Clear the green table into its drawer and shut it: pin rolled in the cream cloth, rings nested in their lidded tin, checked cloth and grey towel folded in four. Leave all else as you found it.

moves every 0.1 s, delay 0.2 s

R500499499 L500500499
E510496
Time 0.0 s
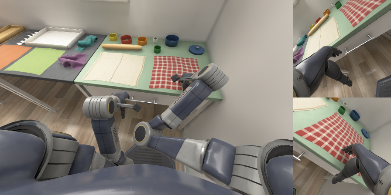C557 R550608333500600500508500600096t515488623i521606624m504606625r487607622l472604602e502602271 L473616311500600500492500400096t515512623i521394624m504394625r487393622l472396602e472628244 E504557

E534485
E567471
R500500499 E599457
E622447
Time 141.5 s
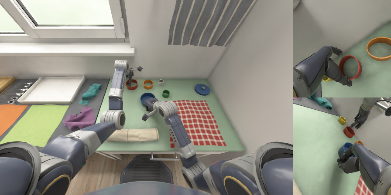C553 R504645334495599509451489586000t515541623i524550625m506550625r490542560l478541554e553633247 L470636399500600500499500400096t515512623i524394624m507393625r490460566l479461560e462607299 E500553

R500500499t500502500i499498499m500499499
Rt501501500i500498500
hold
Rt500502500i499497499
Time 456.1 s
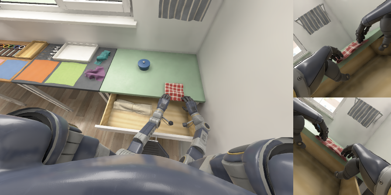C560 R575680340485571569484429569064t515507624i521587625m504586625r488587622l472589609e546631234 L543680344532571563468571437064t515493625i521414625m504413625r488413621l472411609e477625242 E507560

R499498501502500500500t500503500i500496500m500497500r500497500l500497500 L500498501502500498500t500498500i500503500m500503500r500504500l500501500
R499498501502500500500t500504500m500498500r500496500l500497500 L500498501502500499500t500496500i500505500m500505500r500505500l500503500
R499498501503500501500t500509500i500494500m500496500r500496500l500497500 L500498501502500499500i500505500l500503500
R499498501t500504500m500495500r500495500l500496500 L500498501502500499500t500496500i500505500m500505500r500504500
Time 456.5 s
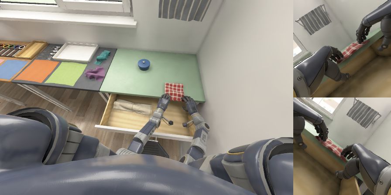C560 R575679340484569571485428567059t515510624i521583625m504584625r488582622l472584609e547631234 L543679345533569564469572438059t515491625i521416625m504416625r488418622l472414609e478625243 E507560

R498498501502500501500t500504500i500495500m500495500l500497500 L500498501502500499500t500496500i500504500m500505500l500503500
R498498501502500500500t500503500i500495500m500495500r500496500l500496500 L500498501502500498500t500496500i500505500m500505500r500504500l500504500
R499499501503500500500m500495500 L500498501502500498500t500496500i500504500m500504500
R499498501t500503500i500498500m500499500r500496500l500496500 L500498501503500499500t500496500i500505500m500505500r500505500l500503500
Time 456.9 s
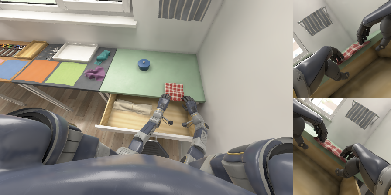C560 R575678341483566573486425565048t515516624i521578625m504579625r488577622l472579609e548631235 L544679345534567566470574441048t515486625i521422625m504422625r488422622l472419610e478625244 E507560

R499498501502500500500i500497500m500497500 L500498501t500495500l500504500
R499498501t500503500i500498500m500499500r500496500l500496500 L500498501t500495500i500504500m500505500r500504500
R499498501501500501500t500509498i500495499m500496499r500496500l500496500 L500498500501500499500t500495500m500503500l500504500
R499497501t500504500i500495500m500495500 L500498500t500496499i500503499m500502499r500506500l500507500
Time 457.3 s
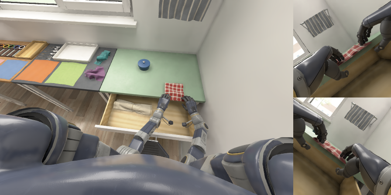C560 R575678342483564575486423562041t515519624i521574625m504575625r488573622l472575609e549631235 L544678346535564568471577443038t515481625i521427625m504427626r488427622l472424610e478625245 E507560

R499498501501500500500t500503500r500498500 L500498501t499497500i500503500m500503500r500502500l500502500
R499498501t500501501i500497501m500496501r500497500l500497500 L500497501501500500500t500496499m500502499r500505500l500505500
R498498500501500500500t500501500i500499500m499498500r500497500l500496500 Lt500491498i500504499m500503499
R498497500t500504499i500497499m500498499r500495500l500495500 L500498500501500499500t500496500i500504500m500505500
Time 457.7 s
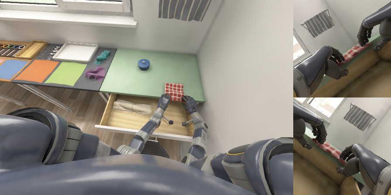C560 R575677343483563576487422562031t515524624i521570625m505571625r488569622l472571609e550631235 L545677347536563569471577443030t515476624i521431625m504430625r488432622l472429610e479625246 E507560

R499498501501500500500t500502500i500496500m500496500r500497500l500498500 L500497501m500504501
R499498501t500502500i500498500m500499500r500497500l500497500 Lt500500501i500503501m500504501r500503500l501503500
R498497501498500500500t500507499i500496500m500498500r500498500 L500497501498500501500t500501500i501500500m499500500r500505500l500505500
R498496501495500499500t500503500i500495500m500495500r500497500l500496500 L500496501496500502500t500494499i500503499m500502499r500505500l500506500
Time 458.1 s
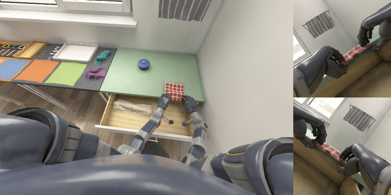C560 R575676343483562576487422561025t515527624i521567625m504568625r488565622l472567609e550631235 L545676347536562569472578444021t515471624i521435625m504435625r488435622l472433610e479625246 E507560

R499496501494500498500t499503501 L500496501494500503500t499500500i500501500m500501500
R500496501493500498500t499501501i500496500m500495500r500496500l501496500 L500496501494500503500t500495499i499504499m500502499r500503500l500503500
R499496501493500498500t500503501i500496500m500495500 L500496501494500503500t500500501i500501500m500503500r500501500l500501500
R499496501493500498500t500504499i500497499m500498499r500495500l500495500 L500496500494500503500t500497500i500504500m500505500r500502500l500501500
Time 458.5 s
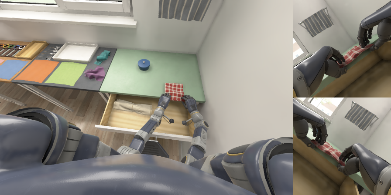C560 R574675344483568572485426566016t515531624i521562626m504562626r488561622l472563609e548631234 L545675348534568565469573439016t515469624i521437625m504437625r488440622l472439610e480624244 E507560

R499496501493500499500t501511496i500493498m500496498r500495500l500495500 L500496500494500503500t500498501
R499497500493500499500t502518494i499490497m500495498r500495500l500495500 L500496501493500504500t500496500i500503500m500505500r500502500l500502500
R499497500493500498500t502516494i499491497 L500497501493500504500t500496500i500504500
R498497501493500498500t501512496m500496499 L500497500493500503500t500494498i500503499m500502499r500504500l501504500
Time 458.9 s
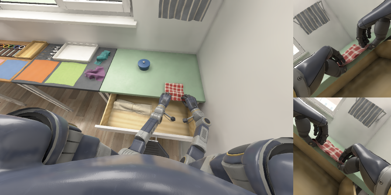C560 R574674345485575565484433573007t515537623i521558625m504559625r488556622l472558609e547631234 L545675348531574559466567434010t515466624i521441625m504441625r488442622l472440610e481623242 E507560

R498497501493500498500i500492497 L500497500493500503500t501488496i500506498m500503499r500505500l501505500
R499497501493500498500 L500497501494500503500t502483493i499509497m500505498
Rt501511496m500495499r500499500 L499498501497500502500
Rl500499500 Lt502486495
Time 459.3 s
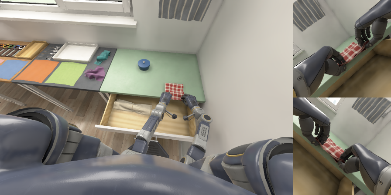C560 R574674345487581557482442580000t516542622i521557625m504558625r488553622l472555609e547631234 L546674349527582551463557427002t515461623i521444624m504444625r488446622l473444610e485621241 E507560

Ri499491497 L498500499
Rr500499500 Li500508497r500501500
Rt501511495m501495498l500499500 Lt502486495m501506498l500501500
R499500499499500500500t501512495i500490497r500499500 Li500509497
hold
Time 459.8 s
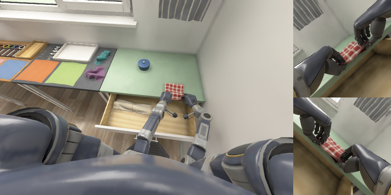C560 R574673345487583554482445581000t516542622i521556625m504557625r488552622l472554609e548631234 L546673349525584548462555425000t515459623i521444625m504443625r488448622l473446610e487620241 E507560

Lr500501500
Rr500499500l500499500
Rm500494498 Ll500501500
R499498500 L499499500
R500494501 L499495501
R500489502t500513495 L499489501
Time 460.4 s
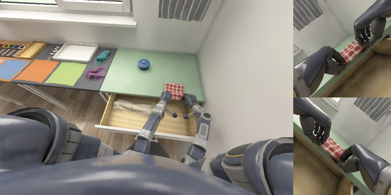C560 R574673345487584553482446582000t517542623i522556625m504556625r488551622l472553609e548631234 L545673349525584548462555425000t515459623i521445625m504444626r488450622l473448610e487620241 E507560

R500486502 L499486502
R500485502i499490496r500499500 L500485502t502485494
R500485502l500499500 L500486502
R500486502t501513495 L499486502
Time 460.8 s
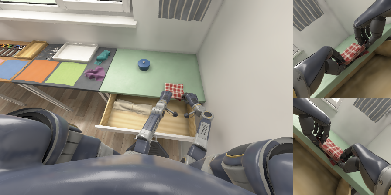C560 R574670346487584553482446582000t516543622i522556625m504553624r488551622l472553609e548631234 L545670349525584548462554425000t515459623i521444625m504444625r488450622l473448610e487620240 E507560

R500486503 L499486503
R500486503 L499486503
R500486503 L499487503
R499487503 L499487504
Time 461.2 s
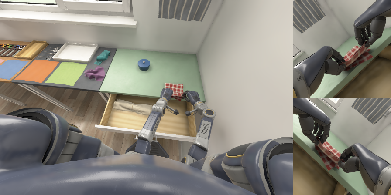C560 R575663347487584553482446582000t517543622i522556625m504553624r488550622l472552609e549631234 L546663351525584548462554425000t515458623i521444625m504444625r488450622l473448610e489618239 E507560

R499486504 L499486504
R500487504 L500487503
R500492502 L500492502
hold
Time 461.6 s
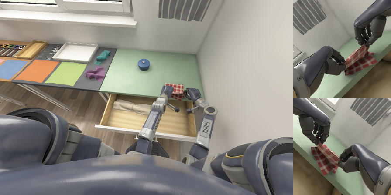C560 R575658349487584553482446582000t517543622i522556625m504553624r488550622l472552609e551631235 L546658353525584548462554425000t515458623i521444625m504444625r488450622l473448610e490617239 E507560

R499499499
hold
R499497499 L499497499
R499489501 L499489500499500500500
R500480502499500500500 L499479502498500500500
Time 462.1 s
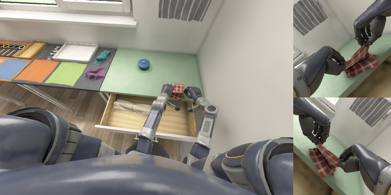C560 R575656350487584553482446582000t517543622i522556625m504553624r488550622l472552609e551631235 L546657353525584548462555425000t515458623i521444625m504444625r488450622l473448610e491617240 E507560

R500475503 L499475503
R499474503498500500500 L499475503499500500500
R499474503 L499475503498500500500
R500474503499500500500 L499474503
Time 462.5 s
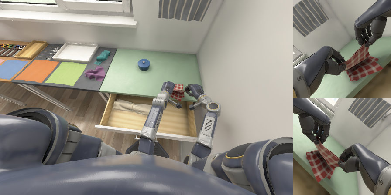C560 R575648351487585552482447583000t517543622i522556625m504553624r488550622l472552609e555631236 L546648355525585547462553424000t515458623i521444625m504444625r488450622l473448610e495614239 E507560

R499475501498500500500 L499474502499500501500
R499476499 L499475500498500501500
R499477496498500500500 L498477496497500500500
R498478493497500501500e512499503 L498479493497500500500
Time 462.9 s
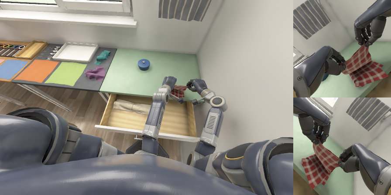C560 R575639352487586549482449584000t517544622i522556625m504553624r488550622l472552609e559631238 L546639356525586545461551423000t515458623i521444625m504444625r488450622l473448610e499611240 E507560

R498478490496500500500 L497479490497500500500
R498480488496500500500 L497480488496500500500
R497482487496500501500 L497482487496500501500
R497485486496500501500 L497485486496500501500
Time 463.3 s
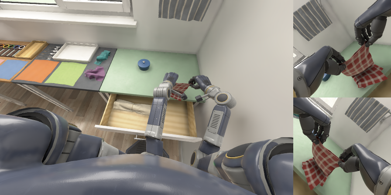C560 R575628349487588545483453587000t517544622i522556625m504553624r488550622l472552609e564630240 L545628353524588540461547421000t515458623i521444625m504444625r488450622l473448610e505604237 E507560

R497489484497500500500 L497489484496500500500e501495491
R497493482497500500500 L497493482496500500500e495502491
R496497480496500500500 L497497481497500501500e494503489
R496500480496500500500 L496499480497500501500e496499487
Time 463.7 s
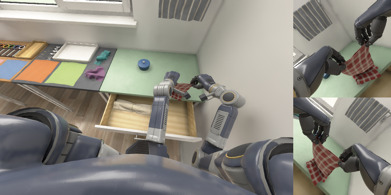C560 R574623343486590541483457589000t517544622i522556625m504553624r488550622l472552609e564630240 L545623347524590535461542418000t515458623i521444625m504444625r488450622l473448610e506601234 E507560

R497501480496500501500 L496500479496500500500e497498486
R497500480496500501500 L497501479496500500500e493502488
R496500480496500500500 L497501480497500501500e489507490
R497501481497500500500 L496500481497500501500e490505491
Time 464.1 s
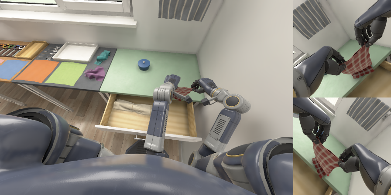C560 R573623334485592535484463591000t517544622i522556625m504553624r488550622l472552609e558631237 L544622338523593530461537416000t515458623i521444625m504444625r488450622l473448610e503602227 E507560

R497501488498499500500 L497500488e496501494
L498500496499500500500
R500499499
hold
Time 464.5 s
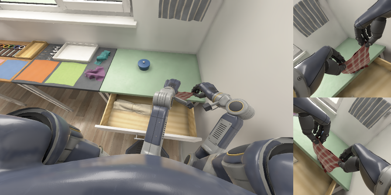C560 R572623328485594532483466593000t517544622i522556625m504553624r488550622l472552609e555631237 L543623332522594527460534415000t515458623i521444625m504444625r488450622l473448610e500603224 E507560

hold
hold
hold
hold
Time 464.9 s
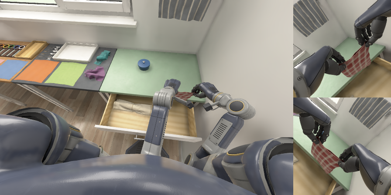C560 R572623327485594532483466593000t517544622i522556625m504553624r488550622l472552609e555631236 L543623332522594527460534415000t515458623i521444625m504444625r488450622l473448610e500603224 E507560

hold
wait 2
R499487501501500500500 L499487500501500499500
R498474502502500500500 L498474502502500499500
R498469503502500500500 L498469503502500500500e505499509
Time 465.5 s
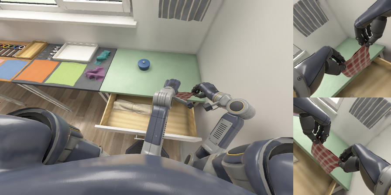C560 R572621328485593532483466592000t517544622i522556625m504553624r488550622l472552609e556631237 L543621332523594527460534415000t515458623i521444625m504444625r488450622l473448610e501603224 E507560

R498469503502500500500 L498470503503500500500e503502511
R498470503502500500500 L497470503e506499510
R498470503502500500500 L498470502502501499500e506500512
R498472502502500500500 L498473501502500499500e504500511
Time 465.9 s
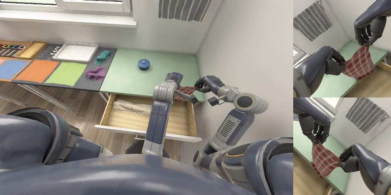C560 R572608330485593535484463591000t517544622i522556625m504553624r488550622l472552609e569629242 L542608334523593530461537416000t515458623i521444625m504444625r488450622l473448610e503602228 E507560

R498478500502500500500 L497479500502500500500e502502510
R496493495500500500500 L495493495500500500500e494510506
R494508490498500500500 L494509491498500500500e488514500
R494517490498500500500 L494517490498500500500i499510496
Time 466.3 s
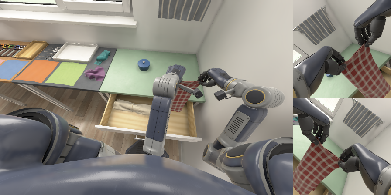C560 R571600330485592536484462591000t517544622i522556625m504553624r488550622l472552609e577627246 L541600333523592532461539417000t515458623i521444625m504444625r488450622l473448610e503604232 E507560

R495520492498500500500 L494520492497500500500
R496522496497500500500 L496522496497500500500
R498523499496500500500 L498523499497500500500
R498523500497500500500 L498523500497500500500e496503497
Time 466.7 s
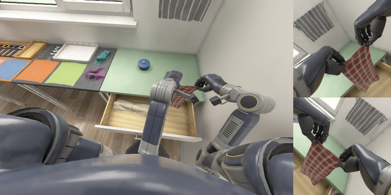C560 R569607327485593534484464592000t517544622i522556625m504553624r488550622l472552609e569629242 L540608331523593529461536415000t515458623i521444625m504444625r488450622l473448610e499608230 E507560

R498523500497500501500 L498523500497500501500
R498522499497500501500 L498522499497500501500
R497522499497500500500 L497522499497500500500
R497522500497500500500 L497523500497500500500
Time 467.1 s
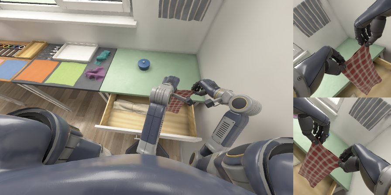C560 R569619327484595528484469594000t517544622i522556625m504553624r488550622l472552609e559631238 L539619331522595524460531414000t515458623i521444625m504444625r488450622l473448610e496610229 E507560

R498521500497500500500 L498521500497501500500
R499513499 L498513499
R499504499
L499499499
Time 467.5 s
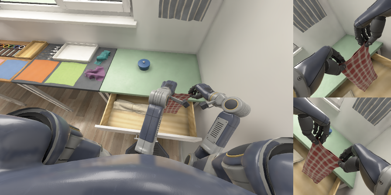C560 R568628327483596524484473595000t517544622i522556625m504553624r488550622l472552609e554631236 L539628331522595520460527413000t515458623i521444625m504444625r488450622l473448610e493613229 E507560

hold
R499499499
hold
hold
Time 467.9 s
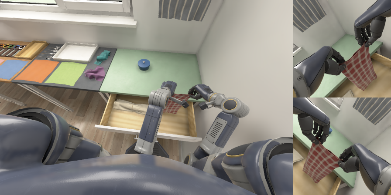C560 R568628327484596525484473595000t517544622i522556625m504553624r488550622l472552609e554631236 L539628331522595520460528413000t515458623i521444625m504444625r488450622l473448610e493613229 E507560

hold
hold
hold
hold
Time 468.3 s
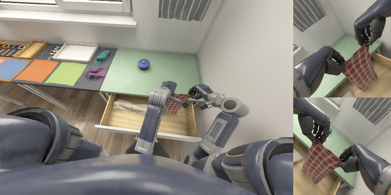C560 R568628327484596525484473595000t517544622i522556625m504553624r488550622l472552609e554631236 L539628331522595520460528413000t515458623i521444625m504444625r488450622l473448610e493613229 E507560

hold
hold
hold
hold
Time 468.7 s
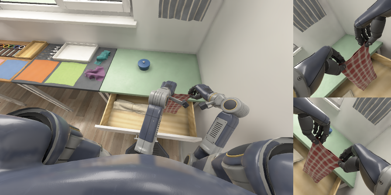C560 R568628327484596525484473595000t517544622i522556625m504553624r488550622l472552609e554631236 L539628331522595520460528413000t515458623i521444625m504444625r488450622l473448610e493613229 E507560

hold
hold
hold
hold
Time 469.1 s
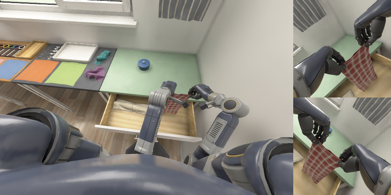C560 R568628327484596525484473595000t517544622i522556625m504553624r488550622l472552609e554631236 L539628331522595520460528413000t515458623i521444625m504444625r488450622l473448610e493613229 E507560

hold
Le494506505
Le488511509
L499500499e486513510
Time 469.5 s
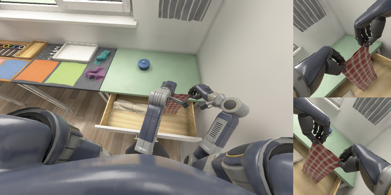C560 R568628327484596525484473595000t517544622i522556625m504553624r488550622l472552609e553631236 L539628331522595520460528413000t515458623i521444625m504444625r488450622l473448610e492614230 E507560

R498504497 L499504497500499500500e488510506
R498509495499500500500 L498508495499499501500
R498510493 L498510492
R498510491499500500500 L498511490499500500500m500506497
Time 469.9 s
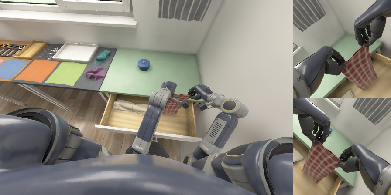C560 R568629326484596524484473595000t517544622i522556625m504553624r488550622l472552609e552631235 L539629330522596520460527412000t515458623i521444625m504444625r488450622l473448610e488617233 E507560

R498510489498500500500 L497510489498500500500
R498510488 L497509488
R498509487498500500500 L497510487498500500500
R498509486 L497510487e483507498
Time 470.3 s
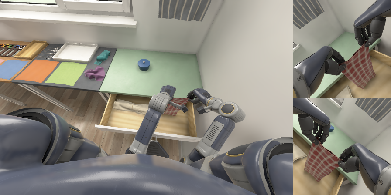C560 R567634322483596522484475596000t517544622i522556625m504553624r488550622l472552609e544630233 L538634326521596517460525412000t515458623i521444625m504444625r488450622l473448610e482620230 E507560

R498511485498500500500 L498511485498500501500e480508500
R497513485 L497513484498500501500e477509501
R497515484498500500500e476494498 L497516483498500500500e480506496
R497517482497500500500 L497517483498500500500
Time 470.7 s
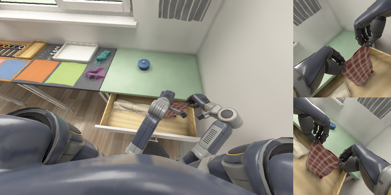C560 R567640316483597520484478596000t517544622i522556625m504553624r488550622l472552609e535628231 L537640319520597515460522411000t515458623i521444625m504444625r488450622l473448610e473623229 E507560

R497517481 L497517482498500500500
R497517482498499500500 L497517482498500501500
R497517482498500500500 L497517481498500501500
R498517482498500500500 L497517481497500500500
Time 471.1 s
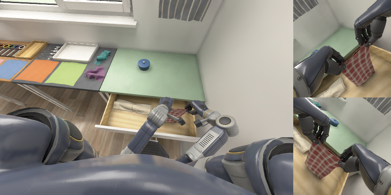C560 R566646309483597517484480597000t517544622i522556625m504553624r488550622l472552609e527626230 L537646313521597513460520410000t515458623i521444625m504444625r488450622l473448610e467624227 E507560

R498517482498500500500 L497517482
R498517482497500500500 L498517482498500501500
R497517482497500500500 L498517482498500501500
R497517482 L497518482498500501500
